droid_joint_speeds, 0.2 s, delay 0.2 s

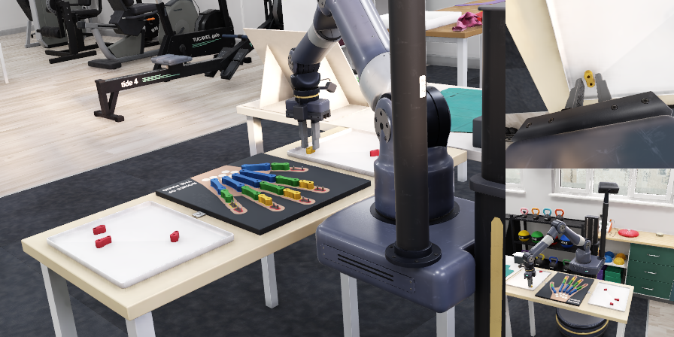R joints 24 59 59 0 62 52, 591 -232 828, 0 0 -100, -97 -24 0, 24. Torso joints 470. Base. Camera -728 968 1375, 75 -57 -32, -63 -77 -10

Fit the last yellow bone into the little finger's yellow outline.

[0.00, 0.00, 0.00, 0.00, 0.00, 0.00, 0.78, 0.000, 0.000, 0.000, 0.00]
